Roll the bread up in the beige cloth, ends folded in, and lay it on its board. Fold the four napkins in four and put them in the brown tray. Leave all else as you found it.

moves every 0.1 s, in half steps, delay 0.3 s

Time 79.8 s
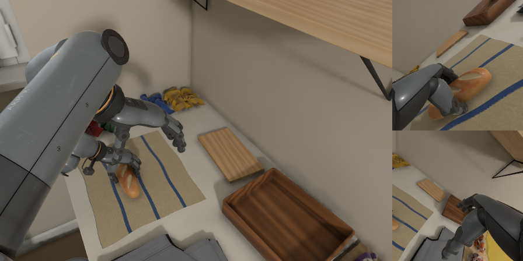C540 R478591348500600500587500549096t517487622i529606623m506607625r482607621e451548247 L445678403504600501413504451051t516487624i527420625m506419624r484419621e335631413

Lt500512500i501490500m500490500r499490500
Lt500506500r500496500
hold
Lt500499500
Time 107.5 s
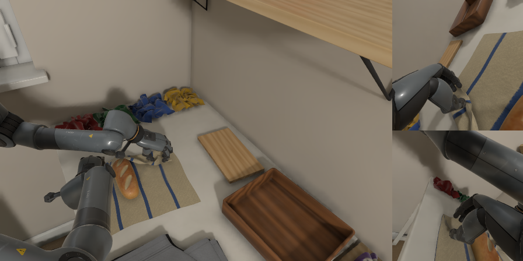C540 R418674400493591540485459590030t517524623i526570625m506570625r485570621e457601286 L471673421501597524401503489029t517476624i526431625m506431624r485431621e358634409

R503454490 L503456490t500506500i501494500m500494500r499494500
R506448488 L505448486e514494515
R505452486 L505452486
R502472493r500501500 L504472492m500499500
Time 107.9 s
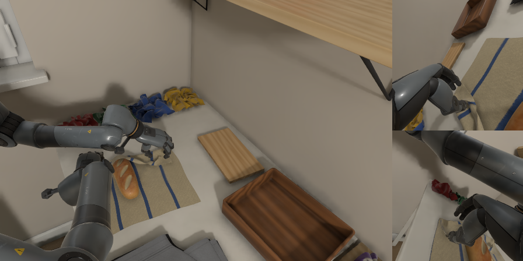C540 R418668399493591540485459590042t517518623i526576625m506576625r485576621e459598284 L471667421501597524401503489039t517481624i526425625m506425625r485425621e359634409

hold
hold
hold
R509496473502504499500
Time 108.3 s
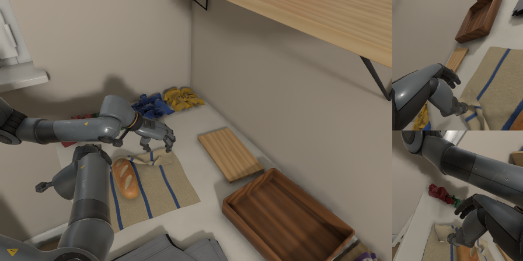C540 R419659396493591540485459590050t517513623i527580625m506580625r484580621e462591281 L472658418501597524401504488049t517486624i527420625m506420625r484420621e362633411

R519492443502510499500
R525490431500512500500
R526490432500512500500
R527488437499510498500
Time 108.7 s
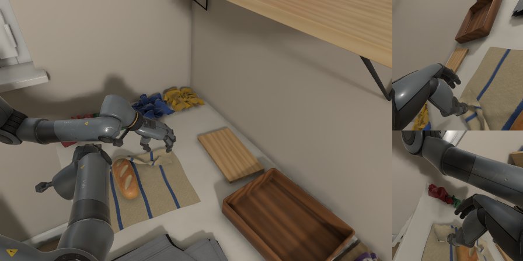C540 R420658394493591541486459590050t516513623i527580625m506580625r484580621e461591278 L472658418500597524401503488050t517486624i527420625m506420625r484420621e362633411

R528488441499510498500
R533484447502512499500 L498500501
R537482449504514499500
R543478454507516500500e459482440
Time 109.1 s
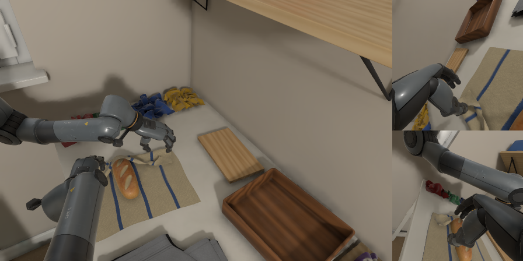C540 R426656380497591541494459591050t516513623i527580625m506580625r484580621e456588261 L472658418501597524401503489050t517486624i527420625m506420625r484420621e362633411

R547476459507516500500e456484443
R549474462509516498500
R552472466509516498500
R553472467509516498500
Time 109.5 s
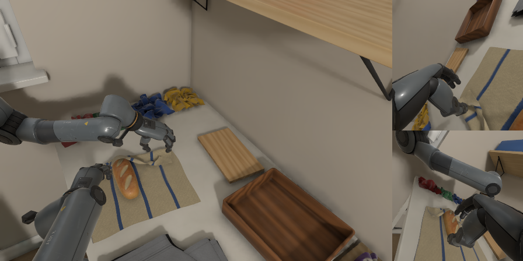C540 R434652369502590544503456590050t516513623i527580625m506580625r484580621e449582247 L472658418501597524401503488050t517486624i527420625m506420625r484420621e362633411

R554470469510516500500
R556470468510516500500
R551474468509516498500
R531484481
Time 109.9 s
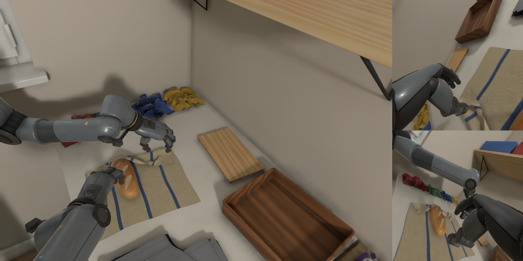C540 R446645361509587549514451586050t516513623i527580625m506580625r484580621e440578237 L472658418500597524401503488050t517486624i527420625m506420625r484420621e362633411

hold
hold
hold
hold
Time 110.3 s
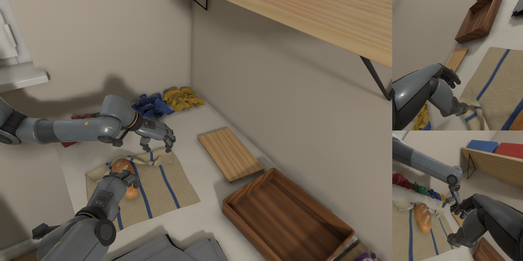C540 R456640355514584553522446581050t516513623i527580625m506580625r484580621e434574232 L472658418501597524401503488050t517486624i527420625m506420625r484420621e362633411

R497500500501502502500
R494498502503502508500
R488494507508504517500
R483490511511506524500
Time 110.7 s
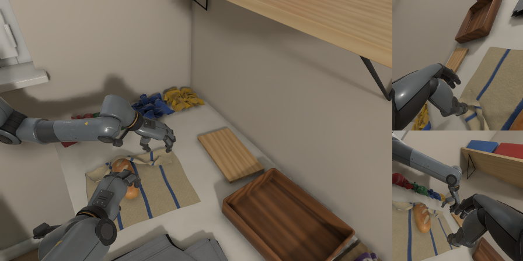C540 R456640355514584553522446581050t516513623i527580625m506580625r484580621e434574232 L472658418500597524401503488050t517486624i527420625m506420625r484420621e362633411

R477488513513508533500
R471482515516510543500
R468478517519512551500
R466472518522512559500
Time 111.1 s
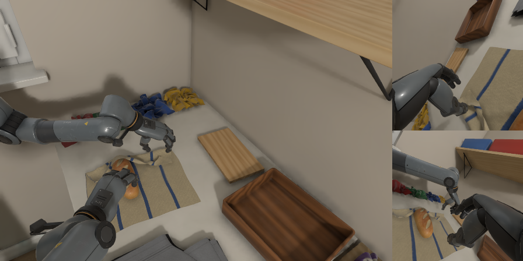C540 R453639357506582556531445577050t517513623i527580625m506580625r484580621e433576232 L472658418500597524401503488050t517486624i527420625m506420625r484420621e362633411

R466466518527514568500
R470460520527516575500
R473454521528518582500e497514502
R479448519532518589500e492518499
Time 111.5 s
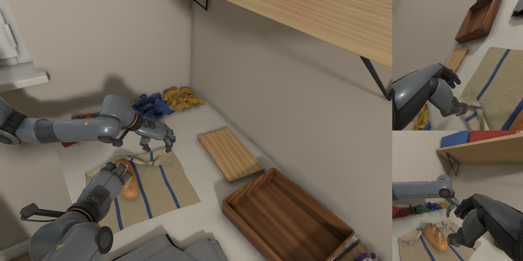C540 R446634361482572567557452567050t517513623i527580625m506580625r484580621e433577232 L472658418500597524401503488050t517486624i527420625m506420625r484420621e362633411

R485446517534518595500e492518499
R495444514534520600500e494516502
R507446510536520606500e493518500
R516450505539520611500e491520502
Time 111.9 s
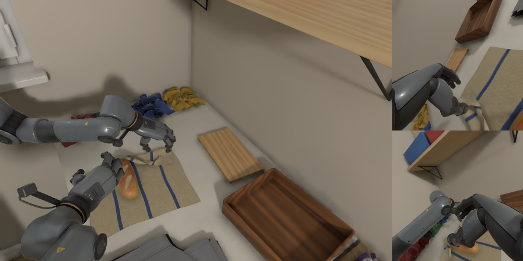C540 R439622365458535584586485550050t517513623i527580625m506580625r484580621e432580232 L472658418500597524401503488050t517486624i527420625m506420625r484420621e362633411

R526454501542520614500e491520502
R536464495543520616500e490520500
R543478490544520617500e488520501
R545490486545522619500e488520501
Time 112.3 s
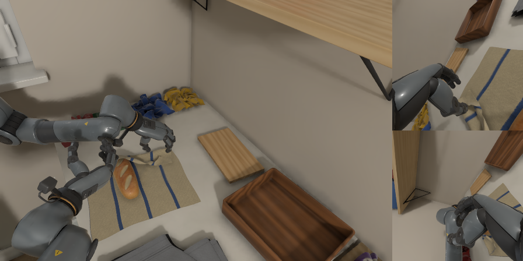C540 R440608368466478591581543541050t517513623i527580625m506580625r484580621e431584232 L472658418500597524401503488050t517486624i527420625m506420625r484420621e362633411

R547502482547522620500e488518501
R545514480550522618500e488520501
R541528478551524617500e487520503
R536540478552526614500e488520504
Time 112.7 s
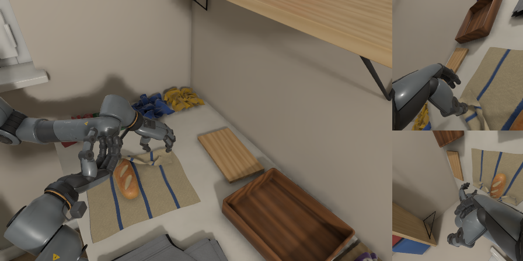C540 R451601365520441578529579553050t517513623i527580625m506580625r484580621e429588233 L472658418501597524401503488050t517486624i527420625m506420625r484420621e362633411

R529546478552526611500e487518503
R520552480551528607500e488516501
R511556482551530602500e488516501
R503558485550530595500e488516501
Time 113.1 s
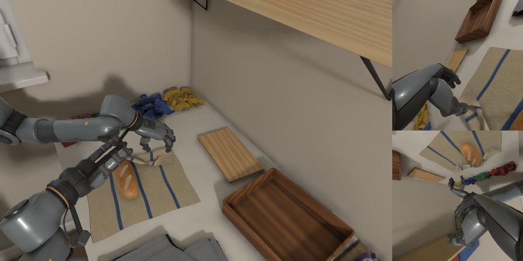C540 R463608360579462548477554581050t517513623i527580625m506580625r484580621e426592233 L472658418501597524401503488050t517486624i527420625m506420625r484420621e362633411

R496556485549532591500e488514501
R490554487546534586500e488514501
R487550490541534580500e488514501
R484548492539532574500e488512501
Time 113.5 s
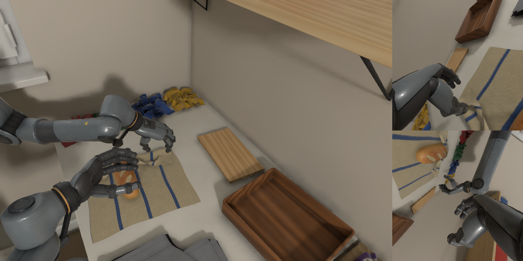C540 R467622355595519525475498597050t517513623i527580625m506580625r484580621e424595233 L472658418500597524401503488050t517486624i527420625m506420625r484420621e362633411

R482544493535532566500e490510500
R482538493532532559500e491510502
R481534495528530554500e493508500
R482528496522526546500e494506502
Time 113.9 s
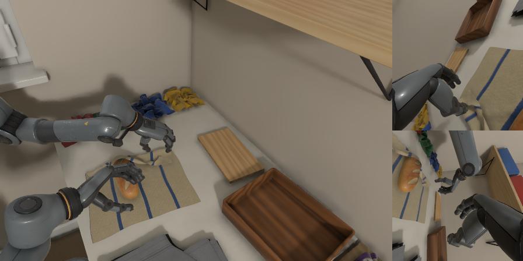C540 R463635352573567517513462592050t517513623i527580625m506580625r484580621e421598234 L472658418501597524401503488050t517486624i527420625m506420625r484420621e362633411

R485524497519524538500e494506502
R486520498517520532500e494506502
R489516498512516526500e496504501
R492510499508512517500e498504501
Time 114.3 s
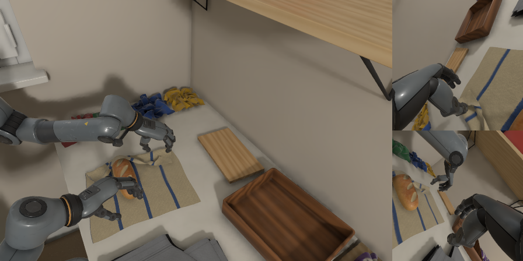C540 R458643351544587520549457576050t517513623i527580625m506580625r484580621e419600234 L472658418501597524401503488050t517486624i527420625m506420625r484420621e362633411

R494506499504508509500
hold
R500500500501500502500
hold
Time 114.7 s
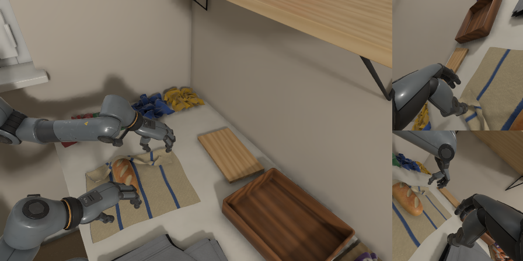C540 R455647351529592525567462564050t517513623i527580625m506580625r484580621e418601234 L472658418501597524401503488050t517486624i527420625m506420625r484420621e362633411

hold
R498500501498500501500 L503500498
R492510503495502504500 L514498482497498500500e514496509
R485518504492504509500 L526496465492498499500e528492514
